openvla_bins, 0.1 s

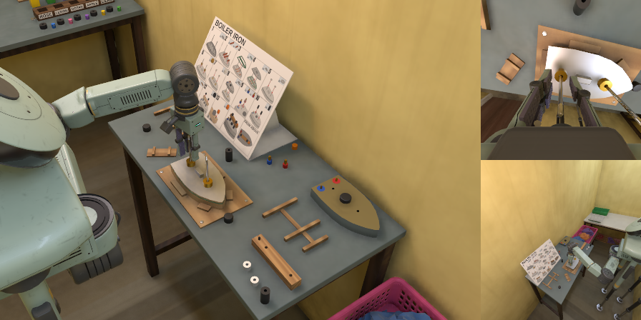R -144 -24 1430, -1 74 67, 71 48 -52, 32. Base. Camera 1023, 0 -75 -67

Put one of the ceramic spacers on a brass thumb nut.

128 115 117 128 128 128 67 128 128 128
